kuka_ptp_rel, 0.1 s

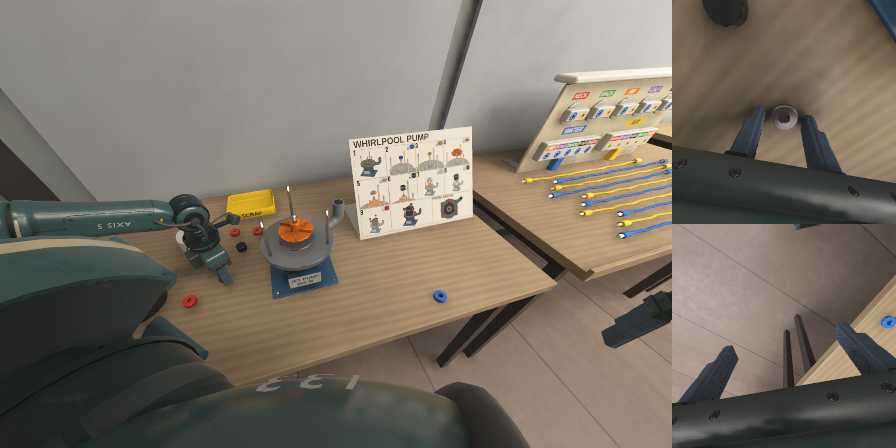R joints -27 133 25 119 -60 65 -138, 383 -279 206, 0 0 -100, 0 100 0, 110. L joints 80 102 -106 118 -101 67 3, 272 471 17, 0 0 -100, -26 -96 0, 41. Torso joints 331. Base. Head 29 41. Camera 103 40 506, 66 36 -66, 48 -88 0

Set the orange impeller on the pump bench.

R: PTP_REL {A1 -0.07, A2 0.05, A3 0.04, A4 -0.05, A5 0.02, A6 -0.01, A7 -0.01}
L: PTP_REL {A1 0.92, A2 0.88, A3 2.99, A4 1.19, A5 1.67, A6 3.59, A7 -0.18}
L: GRIP(39.8)
